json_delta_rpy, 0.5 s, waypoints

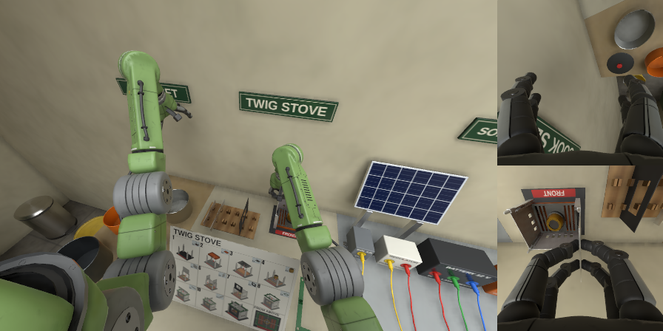R 613 -27 216, 24 -1 -97, 7 100 1, 0, tips 18 -5 145, 18 6 145, -18 6 146, -18 -5 146. L 662 411 465, 44 16 -88, -81 48 -32, 126, tips 18 74 147, 18 -74 147, -18 -74 147, -18 74 147. Base. Camera 118 17 813, 73 13 -67, 18 -98 0

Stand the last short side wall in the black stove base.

{"right": {"position": {"x": 7.9, "y": -0.9, "z": -8.2}, "rotation": {"roll": 0.2, "pitch": 4.6, "yaw": 0.0}, "thumb": {"thumb_x": 0.0, "thumb_y": 24.6, "thumb_z": -15.7}, "index": {"index_x": 0.0, "index_y": -35.0, "index_z": -24.7}, "middle": {"middle_x": 0.0, "middle_y": -35.6, "middle_z": -25.7}, "ring": {"ring_x": 0.0, "ring_y": 36.4, "ring_z": -26.6}}, "left": {"position": {"x": -0.3, "y": 0.1, "z": 0.2}}, "base": {"forward": 0.0, "left": 0.1, "turn_left": 0.0}}
